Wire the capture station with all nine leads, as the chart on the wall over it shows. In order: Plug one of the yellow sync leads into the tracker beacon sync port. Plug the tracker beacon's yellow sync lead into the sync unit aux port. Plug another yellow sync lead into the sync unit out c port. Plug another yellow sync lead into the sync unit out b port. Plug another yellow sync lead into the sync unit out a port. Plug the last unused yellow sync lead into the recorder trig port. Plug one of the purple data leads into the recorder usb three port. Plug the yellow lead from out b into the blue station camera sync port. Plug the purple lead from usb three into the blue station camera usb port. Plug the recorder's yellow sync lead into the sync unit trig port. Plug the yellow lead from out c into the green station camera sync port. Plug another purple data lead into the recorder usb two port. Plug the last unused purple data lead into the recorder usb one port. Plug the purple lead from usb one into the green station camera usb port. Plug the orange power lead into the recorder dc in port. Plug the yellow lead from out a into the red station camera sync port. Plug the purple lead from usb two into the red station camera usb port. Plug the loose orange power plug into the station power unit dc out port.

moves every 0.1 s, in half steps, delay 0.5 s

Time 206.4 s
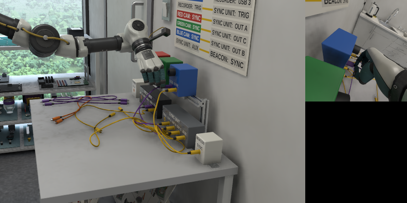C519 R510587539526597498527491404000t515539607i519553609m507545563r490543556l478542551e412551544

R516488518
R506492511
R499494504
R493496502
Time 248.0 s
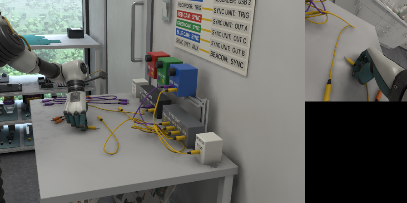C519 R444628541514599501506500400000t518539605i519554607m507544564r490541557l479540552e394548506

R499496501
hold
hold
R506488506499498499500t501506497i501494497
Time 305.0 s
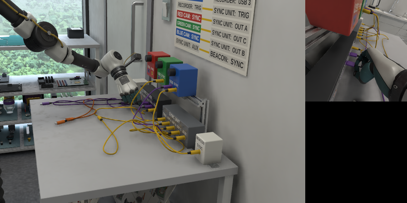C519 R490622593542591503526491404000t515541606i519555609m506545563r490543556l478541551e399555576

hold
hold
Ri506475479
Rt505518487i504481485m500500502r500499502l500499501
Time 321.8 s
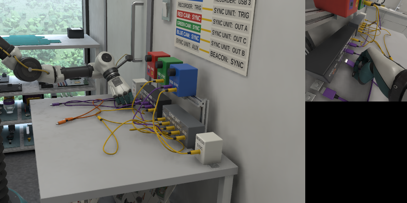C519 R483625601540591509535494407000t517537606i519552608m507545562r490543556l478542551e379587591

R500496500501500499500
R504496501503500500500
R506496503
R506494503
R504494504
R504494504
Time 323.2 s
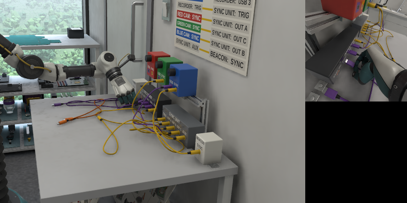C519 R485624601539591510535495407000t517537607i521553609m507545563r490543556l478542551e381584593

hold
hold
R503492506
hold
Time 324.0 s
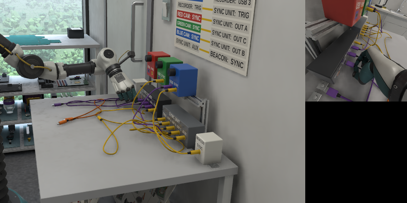C519 R485621602539591509535495407000t516538607i519553610m507545563r490543556l478542551e382584593

R506492508t504518489i504482486
R509492511t505525482i506476479
R510490515t506526481i506475478
R512488517
R515488517t506526480i507474476
R516486518
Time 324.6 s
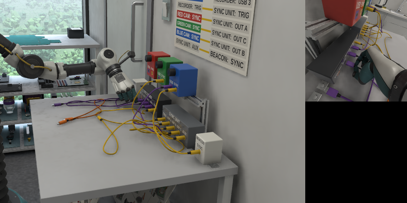C519 R485621602539591509535495407000t516538607i519553610m507545563r490543556l478542551e382584593

R520484519
R522484521
R526484519
R523488519
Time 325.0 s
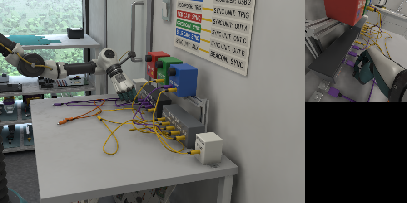C519 R486622603539592509535494406000t516539607i519554610m507545563r490543556l478542551e383582595

hold
hold
R512490514
R502494507
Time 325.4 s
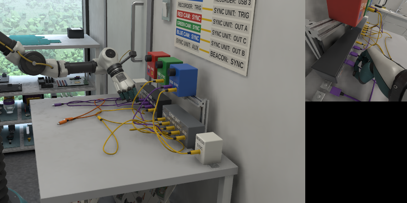C519 R487621604539592508534494406000t516541606i518555610m507545563r490543556l478542551e384581596

R497496503
R494498503
R497496506
R499496507
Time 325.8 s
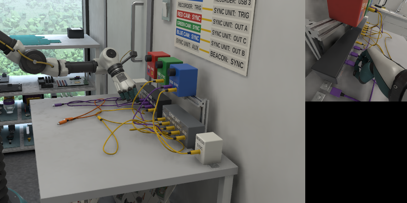C519 R487621604539592508534494406000t515541606i518556610m507545563r490543556l478542551e384581596

hold
hold
Rt506523482i507473478
Rt504517487i505478483m500499502r500499502l500499501
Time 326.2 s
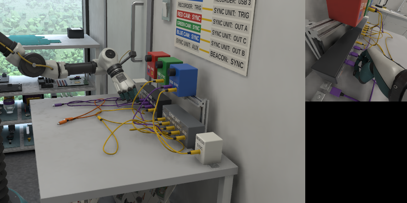C519 R487621604540591509535494407000t516541606i518556610m507545563r490543556l478542551e383583595

Rt503503496i502493493m500498507r500499504l500499503
Rt502493500i500504497m500499507r500497507l501498507
Rt502491501i500506498m500500504r500498507l501499504
Rt501491502i499506499m500500502r500499505
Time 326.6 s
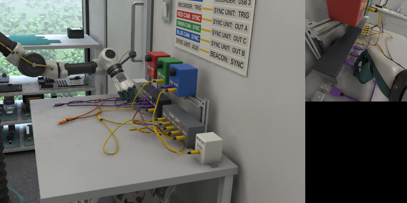C519 R487621604540591509535494407000t516541606i518556610m507545563r490543556l478542551e383583595

R499494501t500496501i499504500m500500502l500500502
Rm499500504r500500502
R499494499t500501500m500500503
R493490499i500500501m500500502l501500501
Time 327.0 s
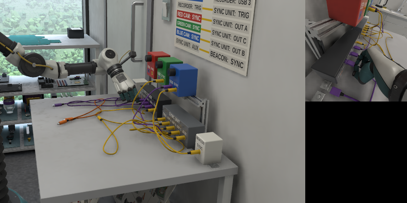C519 R487622604540591510535495407000t517538605i519558607m507544570r490540562l478540556e383583595

R486482498m500500501
R472472492i500499501
R459464488i500498500
R450460486
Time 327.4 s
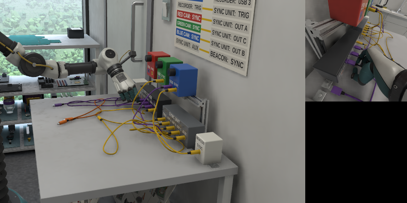C519 R487621604540591510536495407006t518532607i518563607m506544573r490540566l478540558e383582595

R450462486
R467476491
hold
R497496500
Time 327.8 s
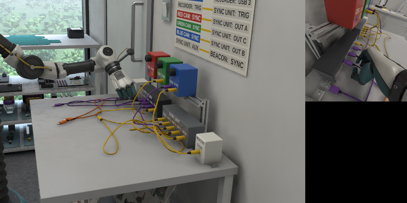C519 R484618603540591510536495407005t518533607i518563608m506543574r490540566l479540559e381585593

hold
hold
R500492511500500503500t500499500i500501500
R505488527499502507500
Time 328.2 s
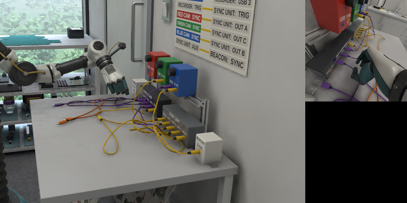C519 R476613601540591510536495407005t518533607i518562608m506543574r490540566l479540559e376590588

R510488545497504511500
R511494555498504514500
R514504563498498517500
R516512568498494520500
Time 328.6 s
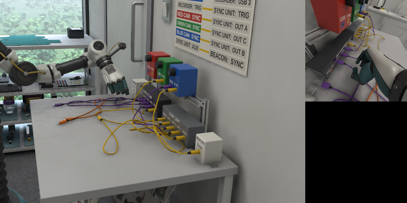C519 R476613601540591510536495407005t518533607i518562608m506543574r490540566l479540559e376590588

R513518562498490517500
R510518548499490513500
R505518532500490508500
R502510521500492506500
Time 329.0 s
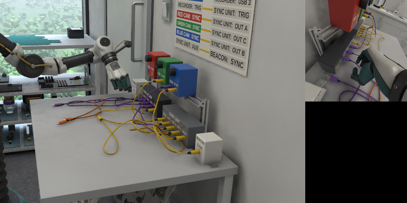C519 R479612612530595508535497406006t518532607i518563608m506544574r490540566l479540559e382581600

R497504511
hold
R497496500
hold
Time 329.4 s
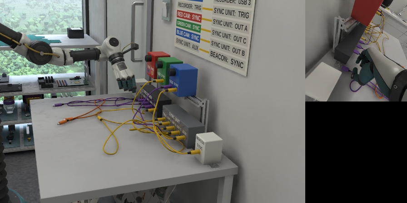C519 R481617622520598508541499409006t518532607i518563608m506544574r490540566l479540559e386571609

hold
R497506500
R496518502499500501500
R496526502
R496524502499500501500
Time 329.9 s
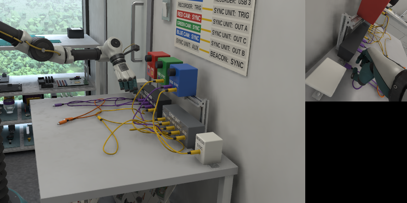C519 R481618623519598509543500410006t518532607i518563608m506544574r490540566l479540559e387570610

R497522500
R497518500
R497514500
R494510500
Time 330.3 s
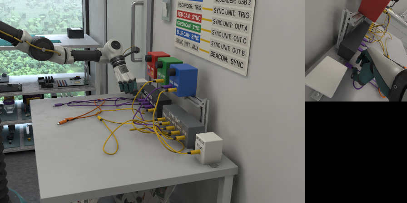C519 R481621624518598508543500410006t518532607i518563608m506544574r490540566l479540559e387568611

R496506499
R496502499
hold
hold
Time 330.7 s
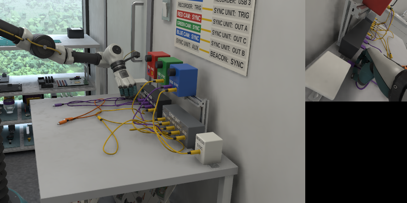C519 R481626624517598508543500410006t518532607i518563608m506544574r490540566l479540559e388567612

Rt500499500
hold
hold
hold
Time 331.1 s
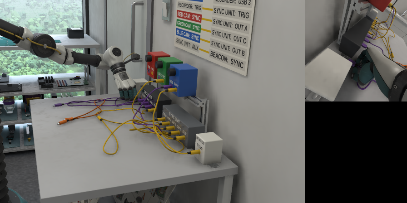C519 R481628624517598508543500410007t518531607i518563608m506544574r490540566l479540559e388566612

hold
Rt500505500i501495500
hold
Ri501494500
hold
Rt500498499i500498499
R496496499t500503497i500494496m500500498r500501498l500500499
Rt501508495i502491494m500500497r500500497l500500497
Rt501507497i502493496m500500497r500500497
Rt500503499i500497499m500500497r500500497l501500498
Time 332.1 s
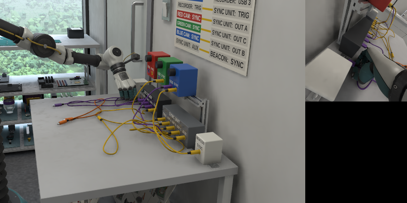C519 R481628624517598508543500410001t518535607i519558609m506544574r490540566l479540559e388566612

Rt500503499i500496499m500500497r500500497l501501498
Rt500504498i500495498m500500497r500500497l501501498
R494494500t500505498i501494498m500500497r500500497l500500498
R493490499t500506498m500500497r500500497l500500498
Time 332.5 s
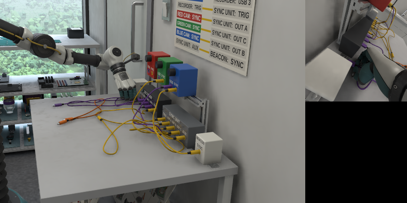C519 R481628623517598508543500410000t518537605i519554606m506544572r490540565l479540558e388566612

R487486496m500500497l500500498
R480482492
R471482489i501494497m500501498r500501498l500501498
R463480487
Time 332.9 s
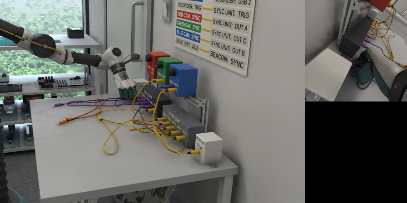C519 R481628623517598508543500410000t518537605i519553607m506544568r490540561l479540554e388566612

R454478484
R461480485t501507497i501493497m500501499r499501499
R477488492t501508497i501492496r499502499
Rt501508496m500500499
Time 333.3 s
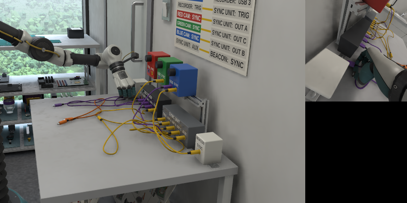C519 R479626623517598508543500410000t518537606i519553607m506544565r490540558l479540552e384573609

Rt501509496i502492495
Rt501505498i501495497
hold
hold
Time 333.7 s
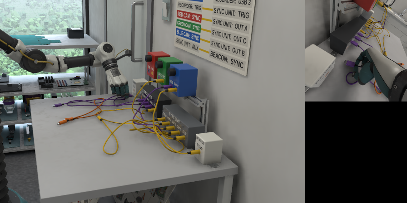C519 R472623620518598508543500410000t518537606i519553608m506545563r490541557l478541551e379581605

R497508500
R497520500
R497524500
R497516500
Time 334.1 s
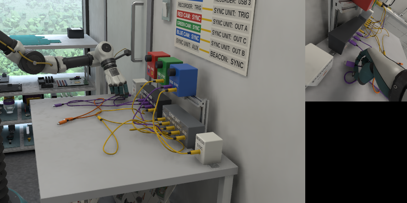C519 R471623620517598508543500410000t517537606i520553608m506545562r490542556l478541551e379582605

R497508500
R497502500
hold
R497498500
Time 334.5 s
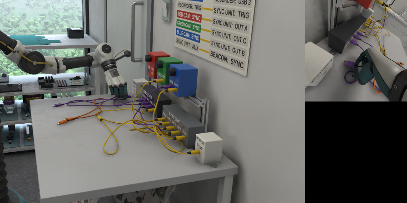C519 R471626620517598508543500410000t517537606i519553608m506545562r490542556l478541551e378582605

hold
hold
hold
hold
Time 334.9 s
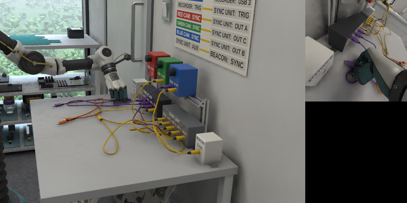C519 R471628620517598508543500410000t517537606i519553608m506545562r490542556l478541551e378582605

Rt501502499i501498499m500500502r500500502l500499501
Rt500497500i499505499m500499507r500498506l501499505
Rt500494501i499509500m500500508l501497506
Rt500494501i498508500m500500506r500499507l500499506
Rt500494501i499505500m500501504
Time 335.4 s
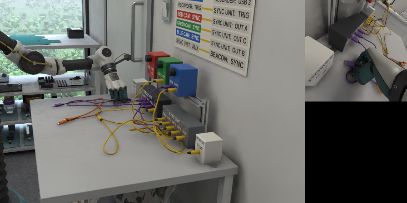C519 R471628620517598508543500410000t517537606i519553608m506545562r490542556l478541551e378582605

Rm500500502r500500502l500500503
Rt500496501m500500502r500500502
R499494501
R497484500
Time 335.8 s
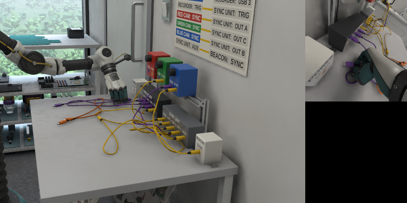C519 R471628620517598508543500410004t517534606i518561608m506544570r490540563l479539557e378582605

R497472500t500499501m500499501
R497462500
R499458499t500502500m500499501
R499460499
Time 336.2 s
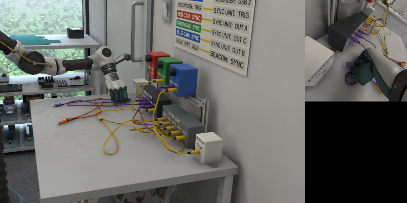C519 R471628620517598508543500410008t517530606i518563608m506544573r490540566l478539560e378582605

R497464500
R497474500
hold
R497496500
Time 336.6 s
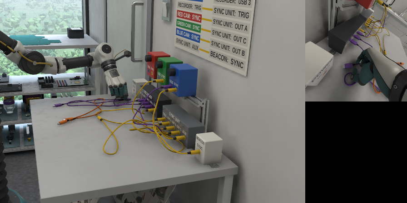C519 R471622620517598508543500410009t517530607i518563608m507543574r490540566l478539560e379582605

hold
hold
hold
hold
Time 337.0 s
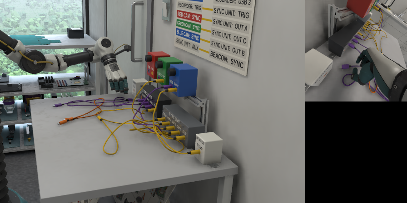C519 R471617620517598508543500410007t517531607i518563608m507543574r490540566l478539560e379581605

hold
R500488500500492503500
R506480500502482507500
R510476498502470510500
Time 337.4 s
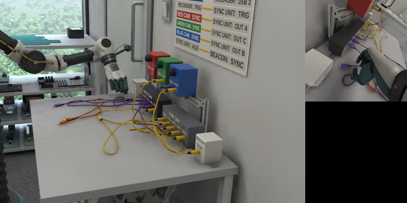C519 R471618620517598508543500410007t517531607i518563608m507543574r490540566l478539560e379581605

R511484500500460511500
R511496497497454511500
R510504498499456510500
R507510498500464508500
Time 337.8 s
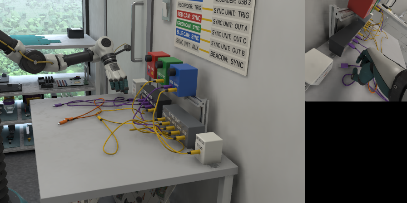C519 R472616620515599509548501412007t517531607i518563608m507543574r490540566l478539560e380581604

R504510501500474506500
hold
hold
hold
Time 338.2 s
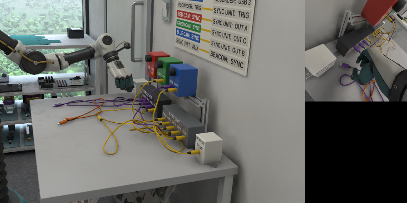C519 R474616620504599511570505429007t517531607i518563608m507543574r490540566l478539560e381582600

R497512500
R500526500500504500500
R499536501
R500532503501504499500
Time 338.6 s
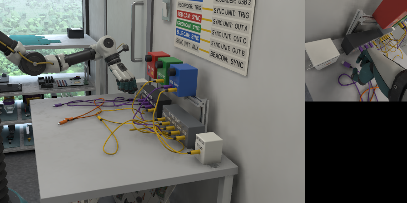C519 R475617620500599511578507438007t517531607i518563608m507543574r490540566l478539560e382582599

R496530502
R497522500
R497516500
R497508500
R497506500
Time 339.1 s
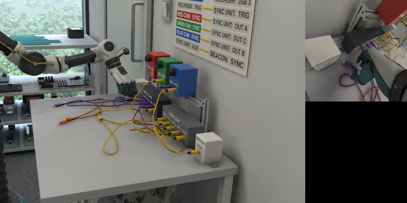C519 R475623620500599511577507436007t517531607i518563608m507543574r490540566l478539560e381582599

R497506500i500500501
R496506502499502501500
hold
Rt500502499i500499501r500500499
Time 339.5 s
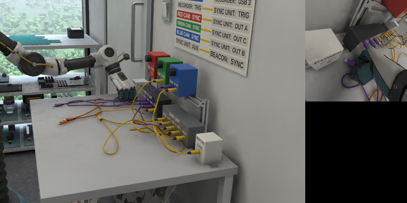C519 R475628620501599512576507436007t517531607i518563607m507543574r490540566l478539560e381583599

Rt501505498i501496500m500500497r500500497l501501498
Rt501507497i501495499
Rt500503501i500497502m500500501r500500501l500500501
Ri500498503
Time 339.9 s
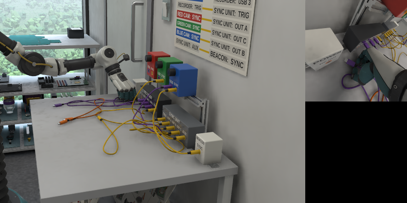C519 R476628620501599511576506435006t517531607i518562606m507543574r490540566l478539560e381582600

Rt500500502i500498503l500500501
Rt500502500i500497501
Rt500503500i500496501
Rt500500499i500499500
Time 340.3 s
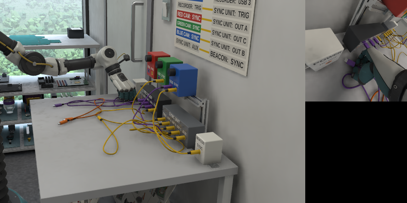C519 R476628620501599511576506435000t518536604i519558605m507543572r490541564l479540558e381582600

Rt501506497i501495498m500500498r500500498l500500498
Rt501510494i501491495m500500497r500500497
Rt501511494m500500497r500500497l501500497
Rt501510495m500500497r500500497
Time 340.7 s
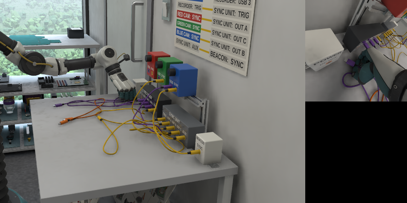C519 R476628620501599511576506435000t518537606i519555607m507543574r490541566l479539560e381582600

R494500500m500500497r500500497l501501498
R494496500m500500497r500500497l501500498
R494490500m500500497r500500497l500500498
R494482500
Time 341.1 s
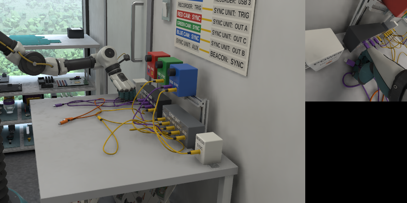C519 R476628620501599511576506435000t518538606i519554606m507543572r490541564l478539558e381582600

R497476500t500507497i501494498m500500497r500501497l500500498
R497476500t500504498i500496499m500500497l500501498
R497480500i501496499m500500497r500501498l500501498
R497486500m500501498r500501498
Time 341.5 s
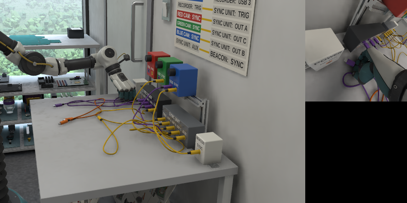C519 R476628620501599511576507435000t518538606i519554606m507543569r490540561l479540555e381582600

Ri501495498l500501499
hold
Rm500501499r499502499
hold
